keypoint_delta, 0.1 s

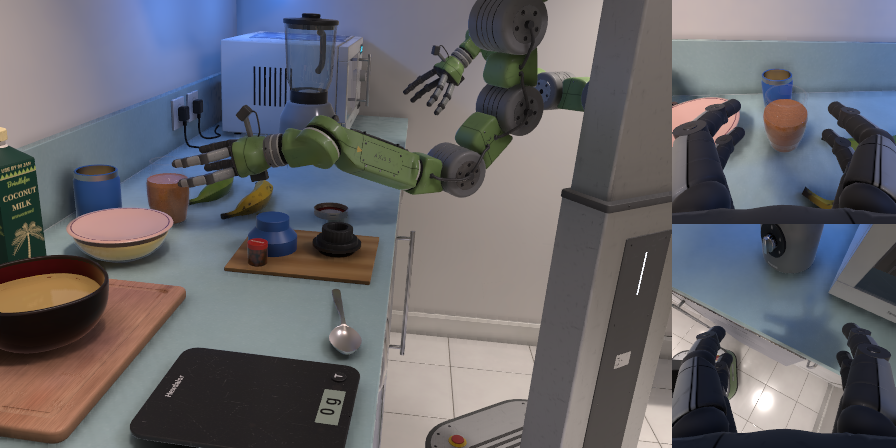R 262 286 1853, -65 74 -19, -35 -7 93, 126, tips 18 -74 147, 18 74 147, -18 74 147, -18 -74 147. L -251 318 1163, -94 26 21, 21 0 98, 98, tips 18 57 147, 18 -57 147, -18 -57 147, -18 57 147. Base. Camera 437, 1 34 94, 100 -4 0

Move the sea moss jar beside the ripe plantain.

R500500500 L475526509497501490502500505t500496501i500507501m500507501r500493501 B500500500
